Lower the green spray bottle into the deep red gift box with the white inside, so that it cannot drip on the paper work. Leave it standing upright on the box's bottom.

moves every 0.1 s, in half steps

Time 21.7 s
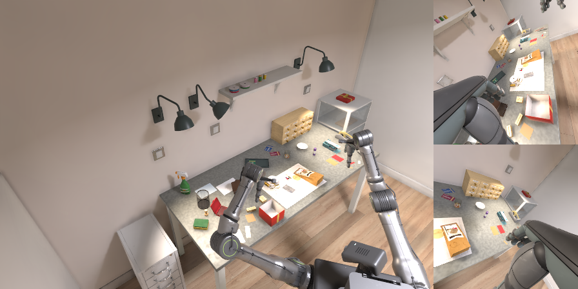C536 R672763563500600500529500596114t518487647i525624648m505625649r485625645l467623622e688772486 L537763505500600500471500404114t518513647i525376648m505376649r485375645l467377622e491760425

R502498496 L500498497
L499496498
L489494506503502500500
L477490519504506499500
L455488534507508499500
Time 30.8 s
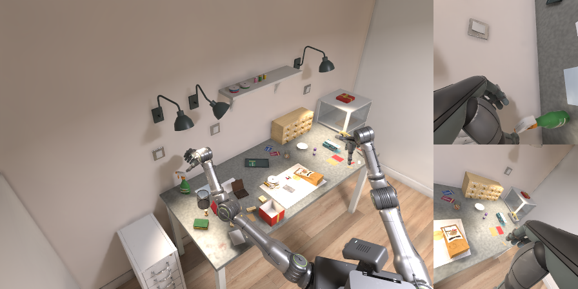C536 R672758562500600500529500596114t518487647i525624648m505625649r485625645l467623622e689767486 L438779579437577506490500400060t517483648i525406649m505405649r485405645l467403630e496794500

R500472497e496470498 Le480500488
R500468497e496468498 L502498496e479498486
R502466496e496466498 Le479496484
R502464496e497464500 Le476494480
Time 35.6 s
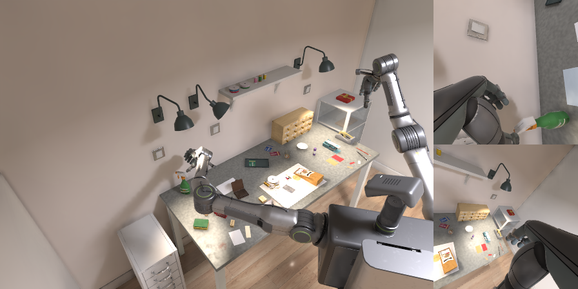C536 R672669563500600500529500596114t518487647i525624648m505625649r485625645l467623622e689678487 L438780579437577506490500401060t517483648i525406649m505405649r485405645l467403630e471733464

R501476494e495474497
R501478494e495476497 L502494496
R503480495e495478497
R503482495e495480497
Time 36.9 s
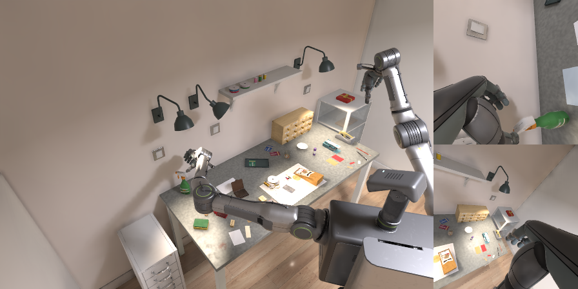C536 R672663563500600500529500596114t518487647i525624648m505625649r485625645l467623622e689673486 L437781579437577507488500401055t517481648i525408649m505408649r485408645l467406630e471733464

L450564499501512502500t500489500i500511500m500511500r500511500l500511500
L449566500501510502500t500489500i500510500m500511500r500507500l500506500
L451558503t500497500i500505500m500505500r500505500l500505500
R503498495 L463546502t500497500i500504500m500504500r500504500l500503500
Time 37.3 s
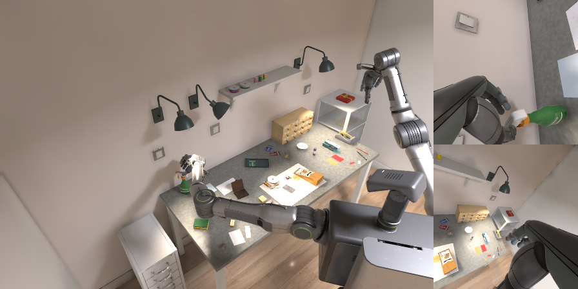C536 R672663563500600500529500596114t518487647i525624648m505625649r485625645l467623622e689673486 L429792580437577511483500401031t518469648i525421649m505420649r485418645l467416630e471742465

L473532501t501498500m500501500
L486518499t501489497i500506498m500503499
Lt500498500i500501500m500501500
Li500499500
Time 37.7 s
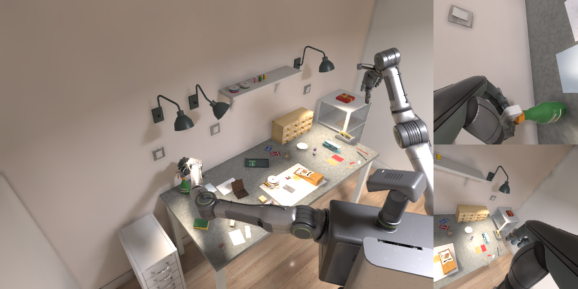C536 R672663563500600500529500596114t518487647i525624648m505625649r485625645l467623622e689673486 L425797580437577511483500402021t518463647i525425648m505423648r485421645l467419630e473747466

Li500497501
hold
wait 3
L500492497
hold
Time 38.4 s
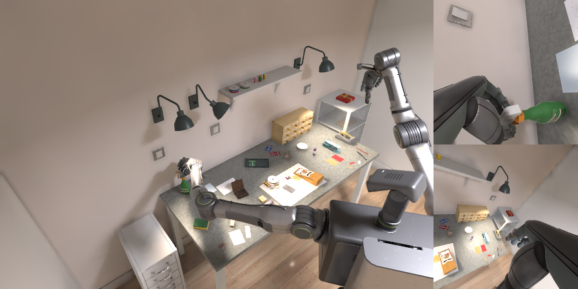C536 R672663563500600500529500596114t518487647i525624648m505625649r485625645l467623622e689673486 L425797580437577511483500402026t518466648i525422649m505422649r485422645l467419630e473747466

hold
hold
L502496496
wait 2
Lt500496500i500503500m500503500r500504500l500503500
Lt500494500i500505500m500505500r500505500l500505500
Lr500505500
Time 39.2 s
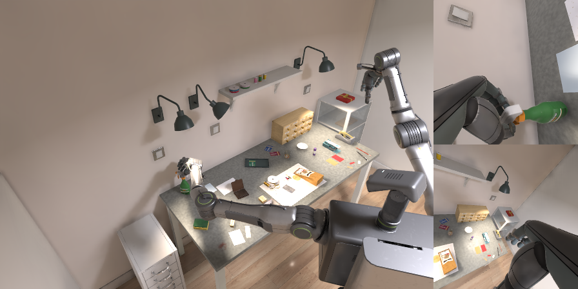C536 R672663563500600500529500596114t518487647i525624648m505625649r485625645l467623622e689673486 L425796580437577511483500402023t518465648i525424649m505424649r485423645l467420630e473746466

Lt500495500i500505500m500505500r500505500l500505500
Lt500501500i500505500m499500500r500505500l500505500
Lt500498500i500501500m500501500r500505500l500505500
Lt502482494i500507497m500504498l500504500
